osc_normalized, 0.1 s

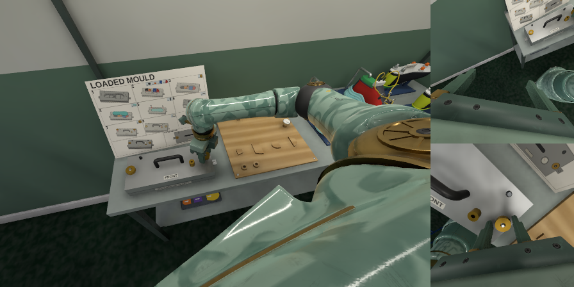R 421 -233 58, 0 0 -100, 51 -86 0, 41. L 365 324 399, 53 -20 -83, -77 -53 -36, 110. Base. Head -37 52. Camera 108 -45 592, 49 -37 -79, -60 -80 0

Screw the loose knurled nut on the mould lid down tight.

[0.001, 0.001, 0.004, -0.001, 0.001, -0.312, 0.98, 0.000, 0.000, 0.000, 0.000, 0.000, 0.000, -1.00, 0.000, 0.000, 0.000, 0.000, 0.000]
